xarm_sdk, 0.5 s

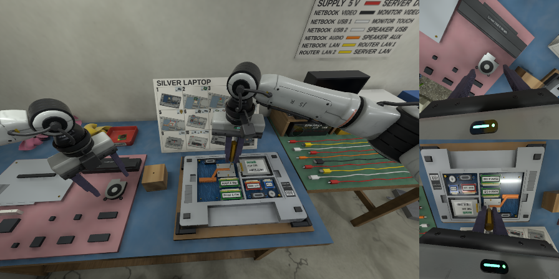R 462 -73 938, 0 0 -100, 11 99 0, 17. L 404 318 890, 0 0 -100, 75 -67 0, 82. Base. Head 0 45. Camera 151 0 1335, 71 0 -71, 0 -100 0
right.set_servo_cartesian([461.9, -72.9, 938.1, -179.9, 0.2, 173.9])
right.set_gripper_position(113)
left.set_servo_cartesian([404.0, 318.1, 889.6, 179.8, -0.1, 48.3])
left.set_gripper_position(546)
base.move(0.0, 0.0, 0.0)
head.move(-0.1, 45.0)

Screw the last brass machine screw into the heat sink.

right.set_servo_cartesian([471.1, -76.2, 941.8, -179.8, 0.0, 239.9])
right.set_gripper_position(0)
left.set_servo_cartesian([403.9, 318.2, 889.3, 179.8, -0.1, 48.3])
